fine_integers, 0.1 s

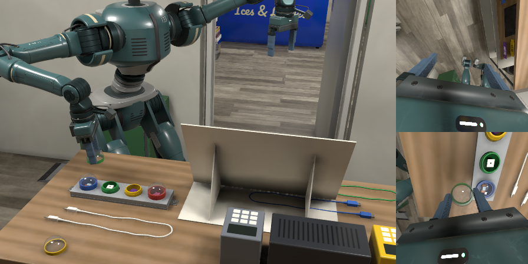R 355 -410 867, 9 11 -99, 77 -63 0, 51. L 499 290 1095, 0 0 -100, 0 -100 0, 110. Base. Camera 1387 -964 1492, -65 62 -43, 69 73 1
35512,-40954,86715,-27777,-13131,-2027,5120,49916,29009,109512,-31414,-27,-11,11000,0,0,0

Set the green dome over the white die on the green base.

41032,-41816,87013,-29079,-10301,-2114,4931,49959,29007,109489,-31414,-32,1,11000,-4,-10,-4
